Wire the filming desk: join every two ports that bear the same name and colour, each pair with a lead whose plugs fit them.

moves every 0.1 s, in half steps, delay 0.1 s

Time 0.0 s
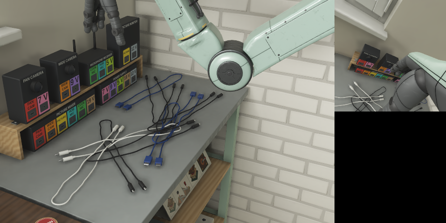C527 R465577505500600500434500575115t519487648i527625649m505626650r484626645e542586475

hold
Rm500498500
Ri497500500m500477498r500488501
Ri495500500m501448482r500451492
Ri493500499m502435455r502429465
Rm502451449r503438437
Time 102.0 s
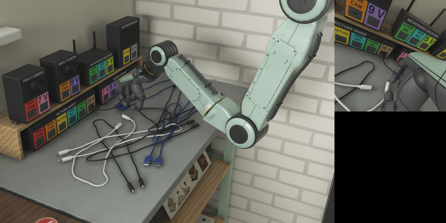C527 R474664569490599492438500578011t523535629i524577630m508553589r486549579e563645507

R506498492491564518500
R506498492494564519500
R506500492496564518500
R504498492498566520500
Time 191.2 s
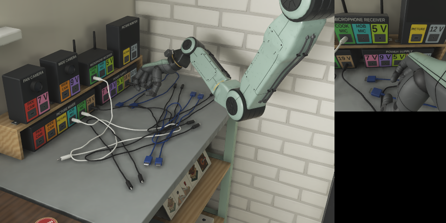C527 R483667606460584464433500574018t522528630i523579629m508552588r486549579e566638532

Rt501513495i502488495m500500496r500500496
R499502498t500501500i500501500m499500500r500501500
R492508494m500500501r500500501
R483516487
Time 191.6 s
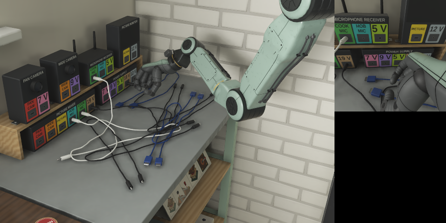C527 R482667606460584464433500574007t523537626i524573627m508553587r487548577e566638531

R476524479i499503501
R472532473
R478538478
R488536489
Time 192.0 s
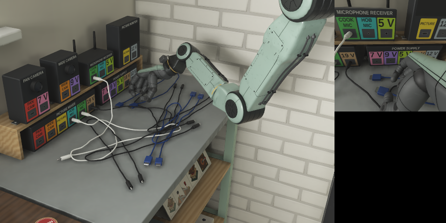C527 R478672602460584463433500574016t522531629i523581630m508552589r487548580e565639529

R494528496
R499520498
hold
hold
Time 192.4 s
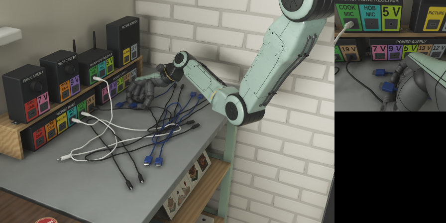C527 R476678601460584464433500574016t522531629i523581630m508552589r487548579e565640527

hold
Rt500501500i500499500
Rt500505500i501495500
hold
Ri500495500
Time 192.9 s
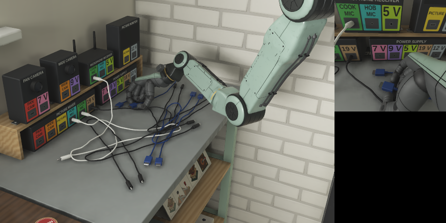C527 R476678601460584464433499574015t523532628i523580630m508552589r487548580e565640527

Ri500496500
Rt499502500i500496500
Rt499502500i500495500
Rt499499500i500499500
